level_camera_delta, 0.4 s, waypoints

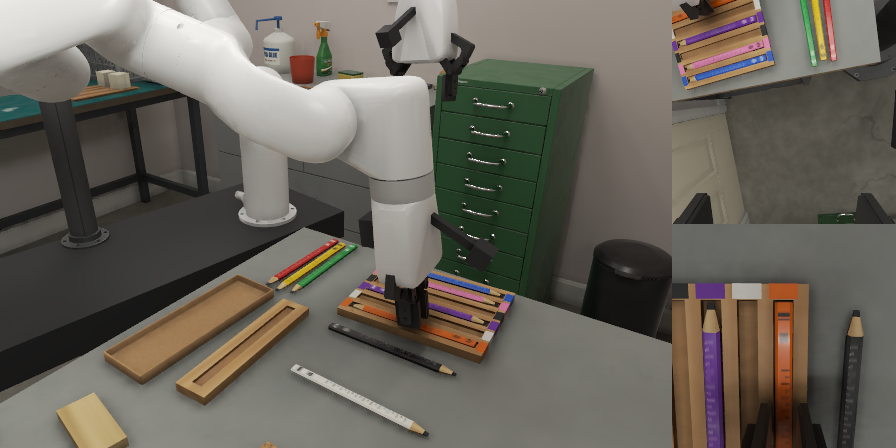R 97 390 577, 12 99 -7, -51 0 -86, 17. L 142 186 883, 0 98 -19, -70 13 70, 89. Camera 432, 0 43 90, 100 0 0

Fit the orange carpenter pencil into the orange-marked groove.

R479448500500500500500 L500500500
